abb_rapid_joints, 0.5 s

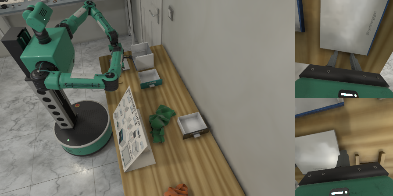R joints 83 1 -98 92 -97 79 -104, 480 140 19, -1 5 -100, 26 -96 -5, 0. L joints 93 73 -112 128 79 -72 -19, 425 338 19, 1 -4 -100, -97 -26 0, 40. Torso joints 574. Base. Camera 718 -1082 1148, -2 63 -78, 100 -2 -4
T_ROB_R: MoveAbsJ [83.0,1.3,-97.9,91.5,-96.8,79.2,-103.8], vmax, fine, tool0;
T_ROB_R: g_MoveTo 0.0;
T_ROB_L: MoveAbsJ [93.2,73.2,-112.3,127.7,79.3,-71.8,-19.1], vmax, fine, tool0;
T_ROB_L: g_MoveTo 40.0;
Set_torso [573.9];
Set_base [0.0,0.0,0.0];

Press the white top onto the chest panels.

T_ROB_R: MoveAbsJ [82.5,1.0,-98.3,91.1,-97.2,78.8,-103.9], vmax, fine, tool0;
T_ROB_R: g_MoveTo 0.5;
T_ROB_L: MoveAbsJ [92.6,72.8,-112.4,127.4,78.8,-71.3,-18.8], vmax, fine, tool0;
